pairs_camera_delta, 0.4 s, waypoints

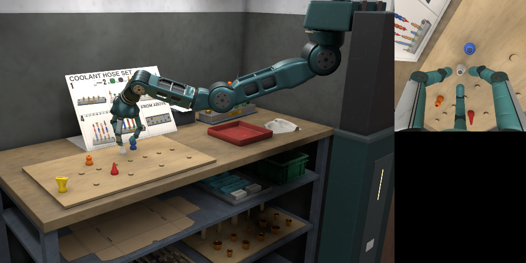R -263 25 1457, -13 91 40, 75 36 -56, 39, tips 0 -27 152, 24 14 153, -24 14 153. Base. Camera 548, 2 -95 -31

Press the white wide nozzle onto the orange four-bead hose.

position x=-2 y=+6 z=-1 rotation rx=-0.1 ry=+0.4 rz=+0.2 grip=-1 thumb thumb_x=+0 thumb_y=+0 thumb_z=+0 index index_x=+1 index_y=+0 index_z=+0 middle middle_x=+0 middle_y=+0 middle_z=+0 | base forward=+0 left=+0 turn_left=+0.0
